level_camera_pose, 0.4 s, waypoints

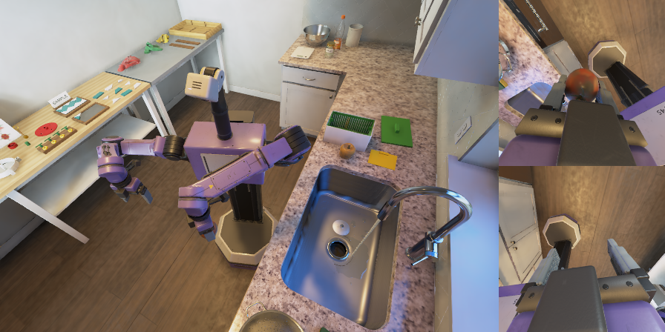R -522 786 511, 0 100 0, -99 0 14, 94. L -199 750 348, 0 100 0, -37 -1 93, 56. Base. Camera 1945, -6 76 64, 100 7 0
R370697378500600500401500514094 L450687337500600500463499593056 B500500500

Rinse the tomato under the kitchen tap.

R370696379500600500401500514094 L450687338500600500463500593051 B500500522
